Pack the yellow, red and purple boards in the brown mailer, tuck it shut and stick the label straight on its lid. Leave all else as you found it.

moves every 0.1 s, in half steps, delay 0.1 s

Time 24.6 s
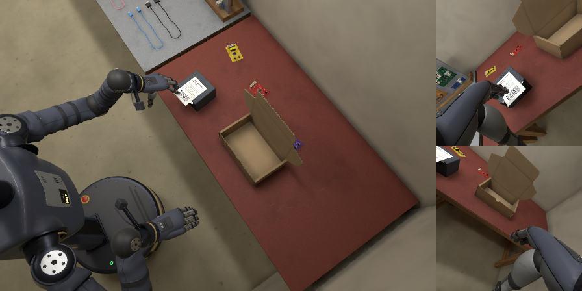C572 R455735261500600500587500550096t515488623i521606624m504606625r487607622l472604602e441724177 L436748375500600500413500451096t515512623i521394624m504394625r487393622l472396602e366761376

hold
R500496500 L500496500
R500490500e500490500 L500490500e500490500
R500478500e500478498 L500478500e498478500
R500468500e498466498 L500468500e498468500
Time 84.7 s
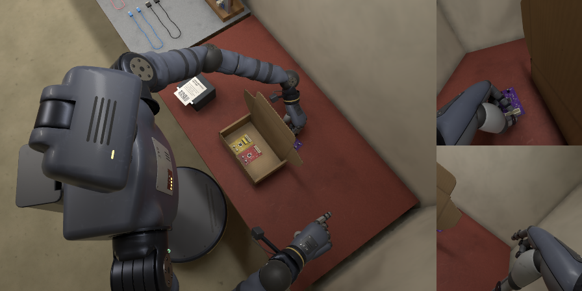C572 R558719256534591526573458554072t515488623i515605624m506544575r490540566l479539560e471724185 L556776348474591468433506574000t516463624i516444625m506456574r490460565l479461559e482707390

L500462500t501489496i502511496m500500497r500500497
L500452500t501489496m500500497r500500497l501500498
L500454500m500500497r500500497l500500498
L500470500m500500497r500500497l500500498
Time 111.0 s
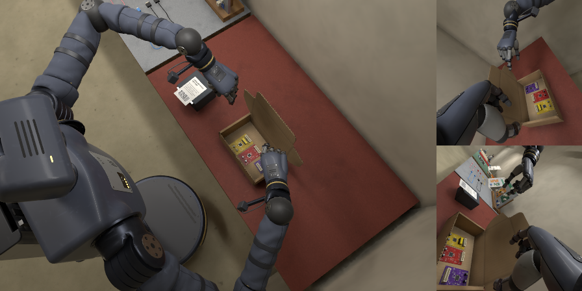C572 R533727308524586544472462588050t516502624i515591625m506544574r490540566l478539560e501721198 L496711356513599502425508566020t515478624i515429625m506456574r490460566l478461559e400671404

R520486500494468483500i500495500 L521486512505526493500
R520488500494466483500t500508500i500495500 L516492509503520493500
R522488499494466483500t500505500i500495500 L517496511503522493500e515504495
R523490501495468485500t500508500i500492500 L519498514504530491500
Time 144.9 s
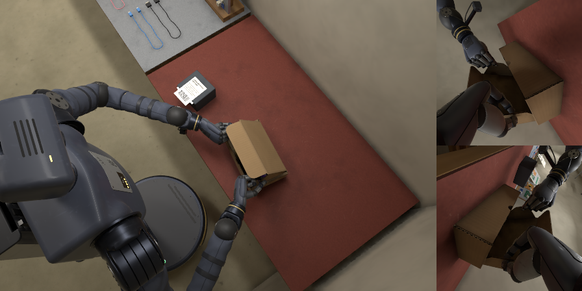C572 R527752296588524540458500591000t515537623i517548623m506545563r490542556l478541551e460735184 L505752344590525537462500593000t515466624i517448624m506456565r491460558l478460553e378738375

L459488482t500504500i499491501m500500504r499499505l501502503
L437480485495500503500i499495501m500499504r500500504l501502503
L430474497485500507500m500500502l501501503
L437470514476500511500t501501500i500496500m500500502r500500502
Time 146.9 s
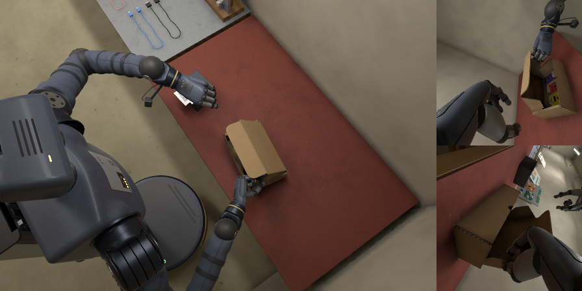C572 R527752296588524540459500591000t515537623i517548623m506545563r490542556l478541551e460735184 L484721357555583511431538562024t515480625i515426625m506457574r491460566l479461559e373716395

L541464473480476519500
L543468464479476517500t500503500
L544472458479474515500
L545478451481472514500
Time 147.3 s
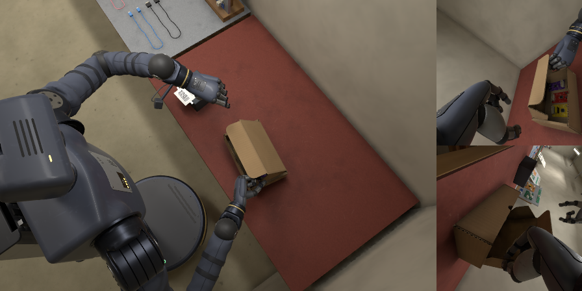C572 R527752296588524540459500591000t515537623i517548623m506545563r490542556l478541551e460735184 L492713351541591505417536543028t515484625i515423625m506457574r491460566l479461559e392717393

Rt505526488i505479488r500501500l500501500 L548484447482470512500
L547490443482470510500t500503500i500497500
L546496441482470510500
L546504439483470508500t500502500
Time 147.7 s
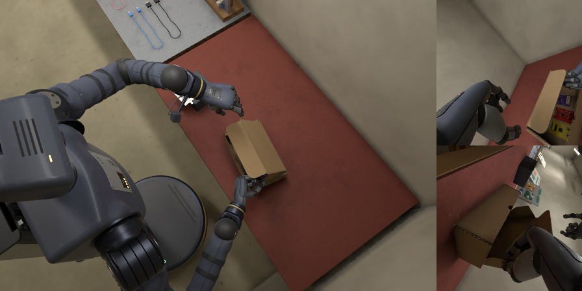C572 R527752296588524540459500591000t515537623i517548623m506545563r490543556l478542551e460735184 L502710339532595499407532519029t515484625i515422625m506457574r491460566l479461559e411718384

L544510437483468506500
L541518436482468504500
L540524438484466503500
L537532443486466501500
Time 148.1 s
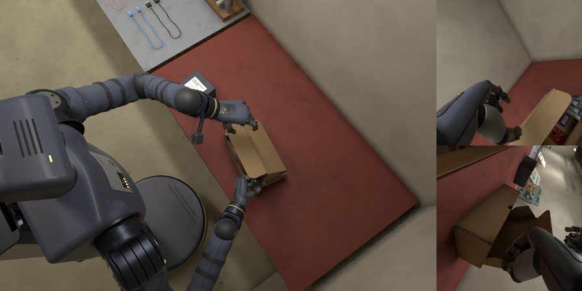C572 R527752296588524540459500591000t515537623i517548623m506545563r490543556l478542551e460735184 L511712326528596493404527493032t515486625i515420625m506457574r491460566l479461559e426720371

L533540446485466499500e526518443
L527546453485470499500e519508465
L521546465487476499500e513500483
L512542479492484500500e506494499
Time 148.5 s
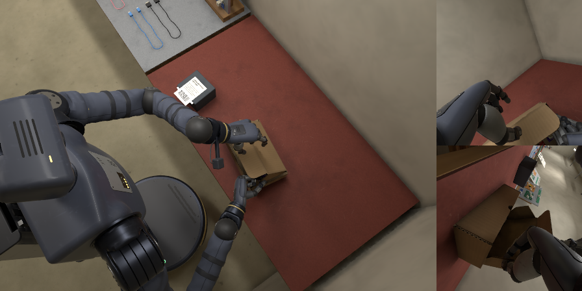C572 R527752296588524540459500591000t515537623i517548623m506545563r490543556l478542551e460735184 L518720314529595490409524468032t515486625i515420625m506457574r491460566l479461559e432723360

L504536491e499496506
L500524498498498502500e495500507
hold
L498502500500500500500
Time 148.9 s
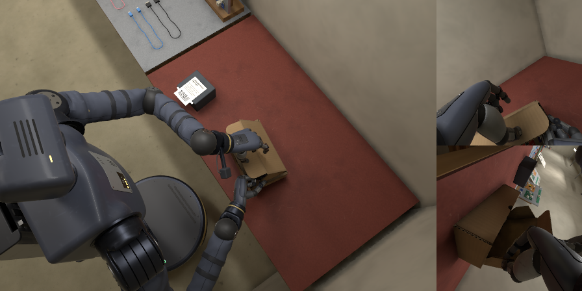C572 R527752296588524540458500591000t515537623i517548623m506545563r490543556l478542551e460735184 L520728311529595488411522460032t515486625i515420625m506457574r491460566l479461559e432723360

hold
hold
Rt504525489i504479488
R502500498t502512496i502490495
Rt500499500i500501500
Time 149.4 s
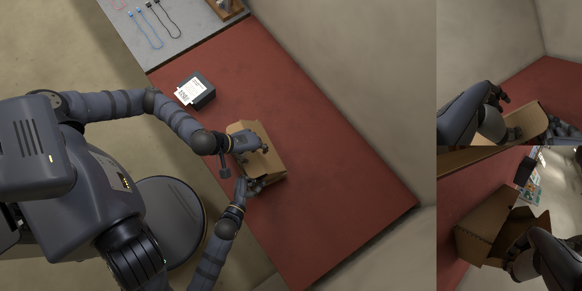C572 R527752296588524540458500591000t515537623i517548623m506545563r490543556l478542551e460735184 L519728311529595488411522460032t515486625i515420625m506457574r491460566l479461559e432723360

Rt500498500i500501500
Rt500497500i499502500
Rt500497500i499503500
R497500497t500493500i498510500m500499503r500499502l500499502
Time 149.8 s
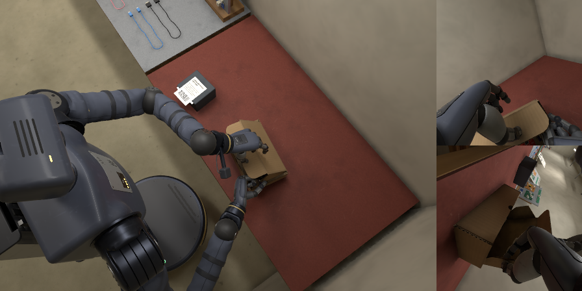C572 R527752296588524540458500591000t515534623i517551624m506545563r490543556l478542551e460735184 L519728311529595488411522460032t515486625i515420625m506457574r491460566l479461559e432723360

R475496487t500495501i498513501m500499504r500497504l500499503
R454492477500500502500m500499507r500498506l501498505
R455496465494504510500m500500505r500499504l500499503
R476506456485506518500t500502500i500500501m500499507r500500506l501498505
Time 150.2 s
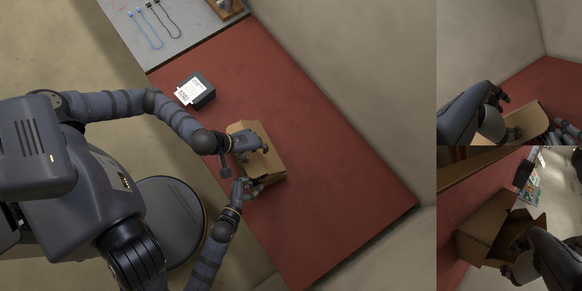C572 R522752294588525540458500591010t515529624i515563624m507544567r490541560l478541554e456733181 L520728311529595488411522460032t515486625i515420625m506457574r491460566l479461559e432723360

R502512454483510524500t501506499i501497500r500500504
R521514456483512526500t500502500i500499500l501499503
R526510468488510521500t501506499i501495499
R526506478493508516500t501511497i501489497m500500497r500500497l500501498e522492497
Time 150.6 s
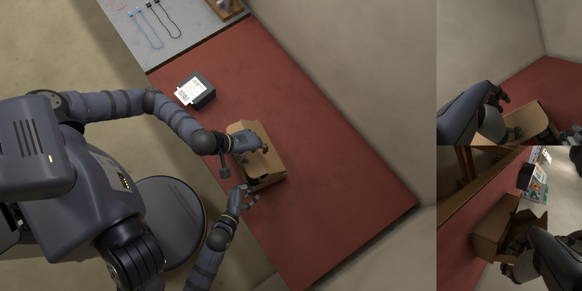C572 R521754284585543531464504593006t515532624i516563625m507543574r490540565l479539559e455728176 L520728311529595488411522460032t515486625i515420625m506457574r491460566l479461559e432723360

R539504483496510517500t500499500i500501500m499500500r500500501l500501500e533496503
R559504487495512524500t500505499i500495499m500500499r500500499l500500499e557492508
R584504498496510529500t499496502i499504502m500500502r500500502l500500502e592484517
R599502513497508533500t500499502i500500502
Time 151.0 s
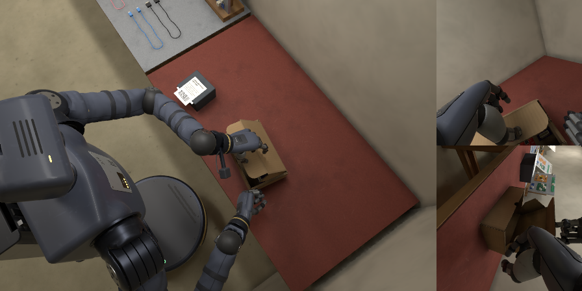C572 R529756280580556523470503595000t516536623i516559624m506543573r490540565l479539559e463726176 L519728311529595488411523460032t515486625i515420625m506457574r491460566l479461559e432723360

R600500527498504535500t500501500i500499500l500500501
R593496539498498537500t501513496i502487496m500500497r500500497l501500498e612474553
R580496546499492535500t500502499i500498499m500501500r499500500l501500500e593488568
R564496551503490532500t500507498i501493498m500500499r500500499l500500499
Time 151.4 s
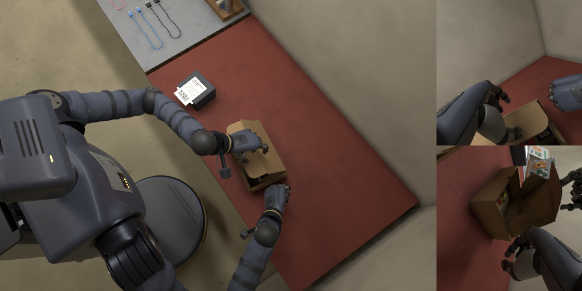C572 R549757284564575519473498596000t516540623i516554624m506543573r490540565l479539559e487721184 L520728311529595488411522460032t515486625i515420625m506457574r491460566l479461559e432723360

R543498548504490528500t502515494i503485493m500500497r500501498l500500498 L498508498498500502500
R525500540505490521500t502521491i504479490m500500497r500500497 L495516497
R514504538504490520500t500496502i499504502m500500502r500500502l500500501 L493520497499500504500
R511506543504488520500t500502499i499498499m500500503r500499502 L493520497497500505500t501501500
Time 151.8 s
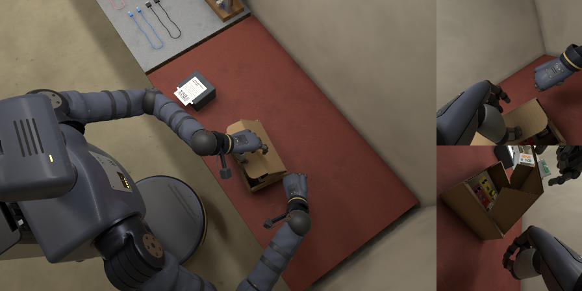C572 R559758294545586525467490594000t516543622i518552623m507543570r490541563l479539557e499722198 L519730311528595488411521460032t515486625i515420625m506457574r491460566l479461559e432723360

R508510554506486525500t500496502i499504502m500500503r500500503 L496522499497500505500
R502516563506486529500t500497501 L498524500499500504500
R492520565505484532500 L500522500499500504500
R485520563505484532500 L500520500499500504500
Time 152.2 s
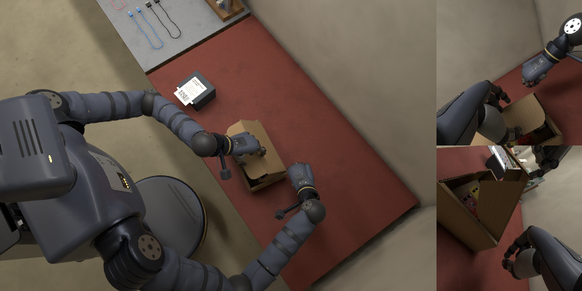C572 R560760305526591532461480590000t515539624i516556626m507543574r490540566l478539559e505725214 L518734310525596486410518459032t516486624i515420625m506457574r491460566l479461559e430725359

R477520556505486532500 L498512498498500502500t499501500
R472522549502486528500
R467522538500492518500
R467518528 Li500501500
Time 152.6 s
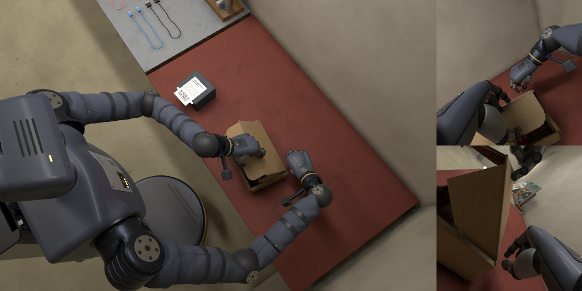C572 R554765318501593536457468584000t515538624i516556626m507543574r490540566l478539559e508725230 L518737310523596486410515459033t516487624i515420625m506457574r491460566l479461559e430726359

R470512511500500500500 L500500500
R478504501 Lt499499500
R489502496
hold
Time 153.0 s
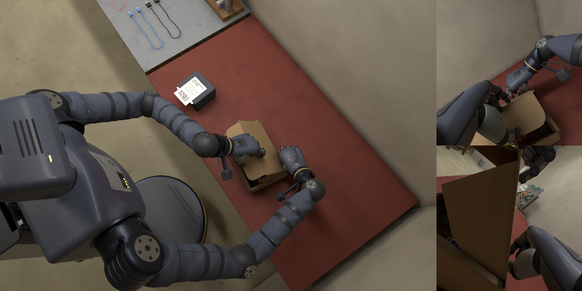C572 R548767321498593536457467584000t515538624i516557626m507543574r490540566l478539559e506728231 L518737310523596486410515459034t515487624i515420625m506457574r491460566l479461559e430726359

R498500500
Ri500499499
L500504500t499498499
L504520501497500505500
L509540504496500509500
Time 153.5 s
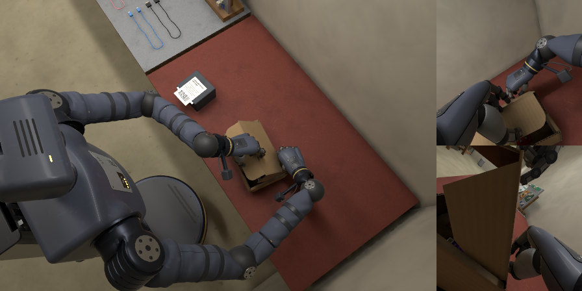C572 R548767321498593536457467584000t515538624i516555625m507543574r490540566l478539559e506728231 L518737310523596486410515459034t515487624i515420625m506457574r491460566l479461559e430726359

Rt501503500i500499500 L514552507496502509500t500497500
Rt501507498i501495498m500500498r500500498l501500498 L514552509
Rt501509497i501492497m500500497r500500497 L508544507504500491500
Ri501494498m500500497l501500497 L498536502510498479500t500491500i500505500m500500499r500499499l500499499e473522508
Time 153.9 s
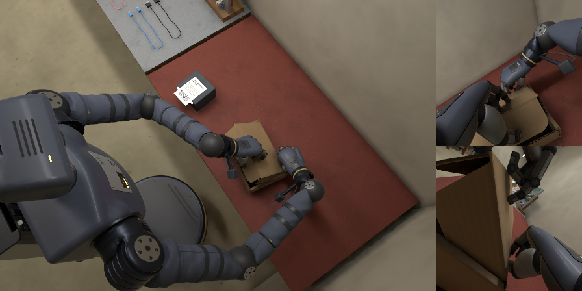C572 R548767321498593536457467584000t515540624i516554625m507543573r490540566l479539559e506728231 L520746311517597483409509460037t515490624i515420625m506457574r491460566l479461559e429728357

Rt501504499m500500497r500500497 L494526499510500479500t500489500i500507500m500500497r500500498l500499498e473520508
Rt501504499m500500497r500500497l500500498 L493520497508500482500r500500497l501500497e476516503
Rm500500497r500500497l500500498 L489524496508500482500m500500497r500500497l501500497
Rt501504499i501496499m500500497r500500497l500501498 L484528493508500480500i501505499m500500497r500500497
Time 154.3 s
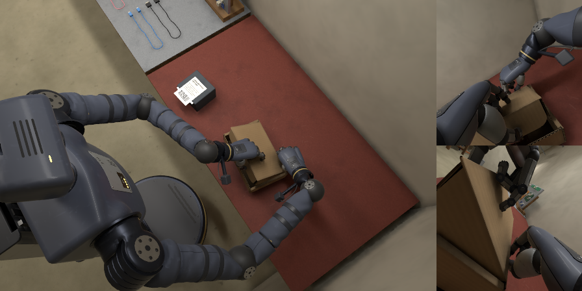C572 R548767321498593536457467584000t515542623i517553624m507544569r490540562l479539556e506728231 L520751311531595489411524461034t515488624i515422626m506457572r491460564l479461557e423732358

Rt501502499i500498499m500500497l500501498 L487522495505500487500t500493499m500500497r500500497l500499498
Ri500498500r500501499 Lt500495500i501504500m500500497r499499498
Rt501500500i500499500m500501500 Lt500497500i500505500l500499499
Rm500500502r500501501l500500501
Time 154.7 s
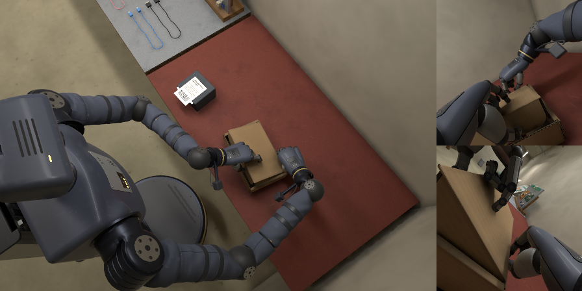C572 R548767321498593536457467584000t515541623i516553624m507544566r490540559l479540553e506728231 L518754310540591493414534462033t515487624i515419625m506457568r490460561l479460555e419735358

Rr500500502l500500502 Lt499494499i500507499
Rt501500500i500500499m500499503 Lt500492499i501508499m500499499r500499499l500500499
Rt500499500i500501500r500500502l501499502
Rm500500503r500500502l501499502 L491504498498500509500
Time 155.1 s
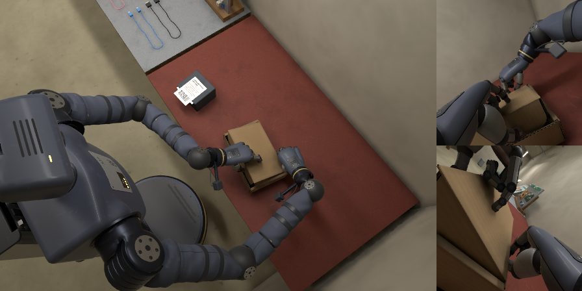C572 R548767321498593536457467584000t515540624i516554624m507543569r490541561l478540555e506728231 L518754310540591492414534462035t515488624i515420625m506456567r490459560l478459554e419735358

Rt500502500i500498500 L482506494492500518500t500494500i500506500
Rt500503499i500496499m500500499r499500500l500501500 L482508492488500527500t500498500i500503500
R502498500i500497499r499500499l500501499 L489508494486500532500t500503500i500499500
R516486490t500497501i500503501m499500504r500499503l500499503 L496510499485500534500t500506500i500498500
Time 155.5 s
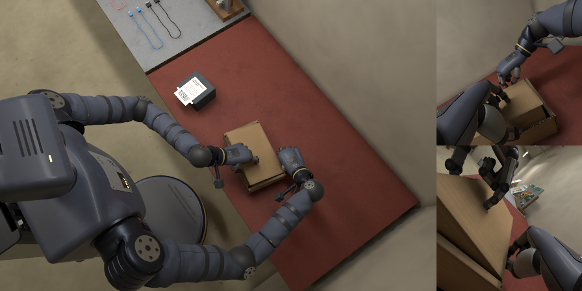C572 R548767321498593536457467584000t515541624i516553625m507544570r490541562l479540556e506728231 L514756309526596487410519460031t515485624i515420625m506456566r490458559l478460553e420735358

R532468479t500497501m500499504 L500512500485500534500t500507500i500496500
R529444473495508503500 L500516500486500532500t500506500i500496500
R513430475489514506500m500501501l500500501 L500518500489500525500t500505500i499495500m500501503r500501503l500500502
R498440482487516507500 L500512500493500516500t500503500i499495500m500501505r500502503e514492499
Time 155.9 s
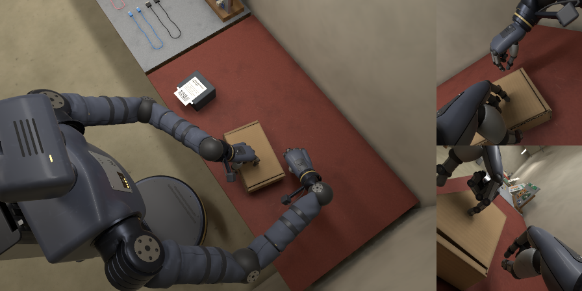C572 R552759317498594534460468586000t515538624i516556626m507543574r490540565l479539559e509725229 L513758308504597477409494459041t515492624i515416625m506456566r490458559l478460553e425732356

R489464486489514506500 L500504500497500505500i499495500m500500506r500502504e507494503
R477480487487514507500r500500501 L495484503504500491500i500496500m500500505r500501503l500500502
R463486481485514505500 L488464511510498481500t500497500i500500501r500500504l501501504
R449488481485514505500 L466464530515494476500t501494500i501508500m500500501r500499502
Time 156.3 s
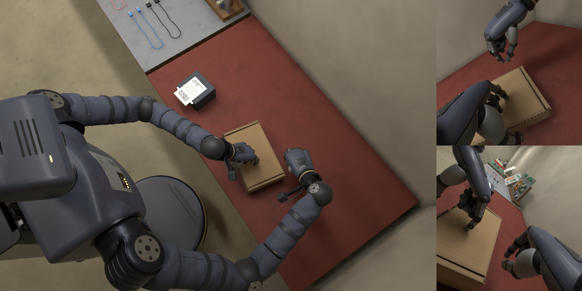C572 R549751313497597525472475593000t515538625i516556626m506544574r490540566l479539560e510722222 L513757309505597477409495459045t515494624i515411625m506456573r490461564l478460556e426731356

R445490481486512503500e492492455 L438482554518490478500t501486500i501517500m500500498r500499499l501501500
R463496488490508502500 L427498567518488480500t500497500i500503500m500500501r500499500l500500501
R485500497 L431504566517488482500t500492500i500506500m500500501e423512550
L450506550513490487500t500504500i500495500e441506538
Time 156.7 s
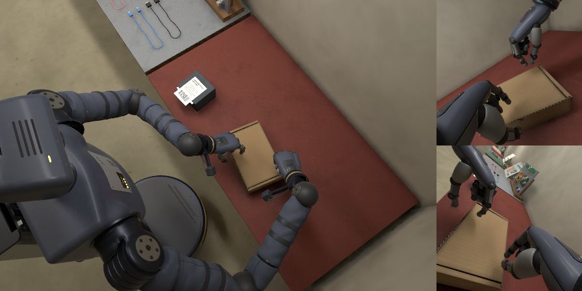C572 R540750309497599517479483596000t515538625i516556626m506544574r490540566l479539560e508721214 L501753320521597491413515453031t515485624i515422626m506457574r490460565l479461559e414734365

L466504534510494492500t500501500i500499500r500500501
L470502529510494492500i500498500
L461504535512492489500t500497500i500503500
L444508551515490484500t500494499i500506499r500500499
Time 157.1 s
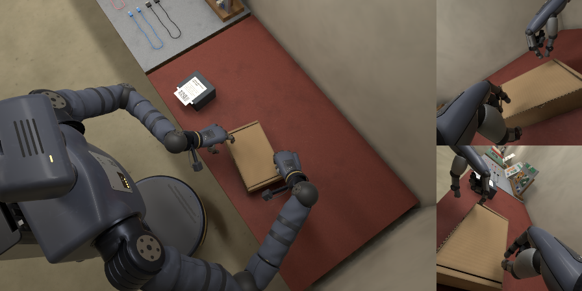C572 R540750309496599517479483596000t515538625i516556626m506544574r490540566l479539560e508721214 L493754329529596500417526450032t515486624i515420626m506456574r490459566l479461560e403735371

L429508569518488482500t500497500i500502500r500501500e409494541
L420510575520486481500t500496500i500504500e399486543
L420510573522486481500t500487498i501513498m500500498r500500498l500500498e395482535
L419510571522488481500t500498500i500503500m499500500r500499500l500501500e396474529
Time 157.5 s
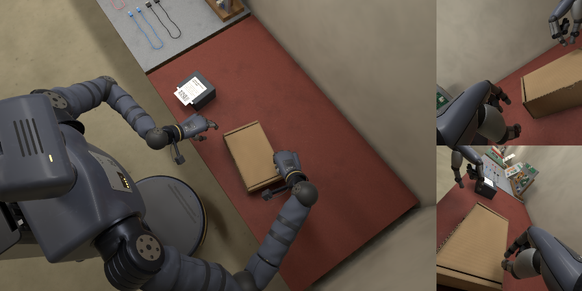C572 R540750309496599517479483596000t515538625i516556626m506544574r490540566l479539560e508721214 L478755344541590516426543448025t515481624i515426625m506456574r490460566l479461559e385734378

L419510571522488481500t501490498i501510498m500500498r500499498l500500499e397466527
L417512571522488481500t500503501i499496501m500500501r500500501l501500501e402462521
L417512569522488481500e407458516
L417514567521488483500i499495501e417454514
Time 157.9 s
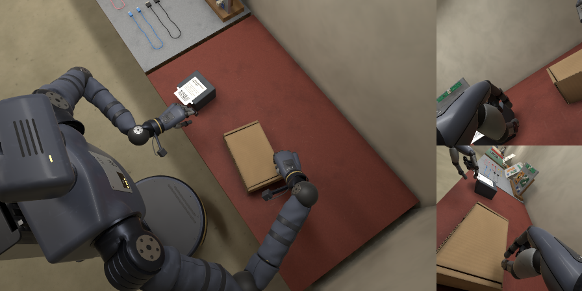C572 R540750309496598517479483596000t515538625i516556626m506544574r490540566l479539560e508721214 L461757360551579534438561450015t516474623i516432625m506457573r490460565l479461559e363727384

L418516565521490483500e428452510
L428516555519492486500e444460506
L442512541516492488500
L466506524
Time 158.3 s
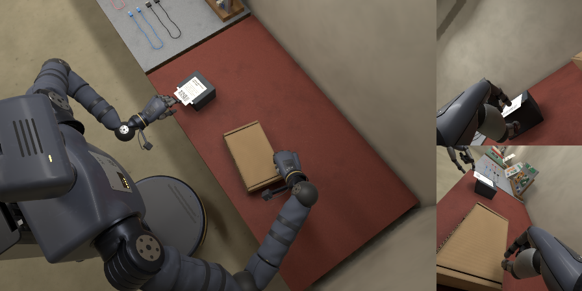C572 R540750309496599517479483596000t515538625i516556626m506544574r490540566l479539560e508721214 L445760373557567548449574456019t515477624i515429625m506456574r490460566l479461559e347718387

L488504509503498497500
hold
L502500500
L502500502
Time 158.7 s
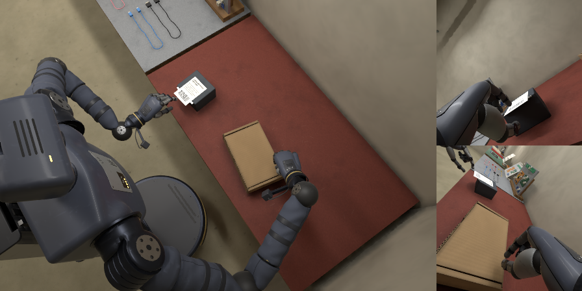C572 R540750309496599517479483596000t515538625i516556626m506544574r490540566l479539560e508721214 L442760375558564550452577458019t515477624i515429625m506456574r490460566l479461559e345716387

L514500509
L527502519500498500500
L532502524
L528502525t500497500i500503500
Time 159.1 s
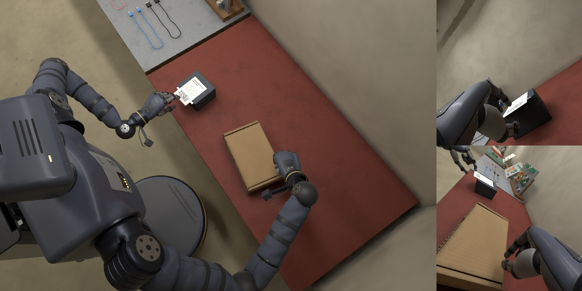C572 R540750309496599517479483596000t515538625i516556626m506544574r490540566l479539560e508721214 L446760378557564551452577457019t515477624i515429625m506456574r490460566l479461559e346717387

L521502520t500495500i500505500
L513498513i500505500
L507500505t500496500i500505500
L502500502t500497500i500505500
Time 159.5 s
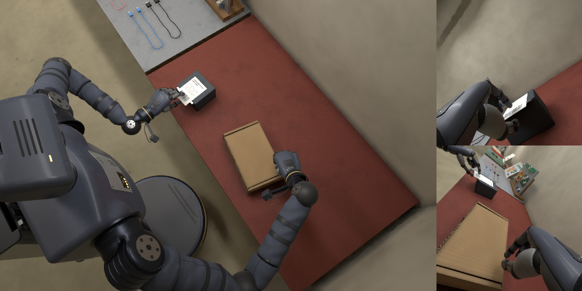C572 R540750309496599517479483596000t515538625i516556626m506544574r490540566l479539560e508721214 L450761381557564551452577457013t515473624i515433625m506456574r490460566l479461559e348717387

L500500500t500497500i500505500
Lt499496500i500505500
Li500506500
Lt500496500i501506500
